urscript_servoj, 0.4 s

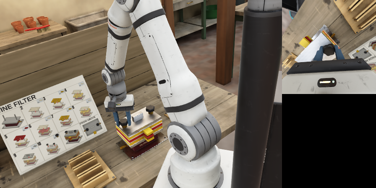R joints 29 20 131 1 29 -139, 396 -185 149, 0 1 -100, 95 32 0, 37. Torso joints 565. Base. Camera -66 512 771, 39 -76 -52, -91 -38 -14
servoj([0.5091, 0.3508, 2.2876, 0.0112, 0.5085, -2.4199])
rq_move(170)
set_torso([0.565])
set_base([0.000, 0.000, 0.0000])

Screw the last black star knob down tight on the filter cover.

servoj([0.5121, 0.3521, 2.2861, 0.0121, 0.5118, -1.5265])
rq_move(191)
set_base([0.000, 0.000, 0.0001])
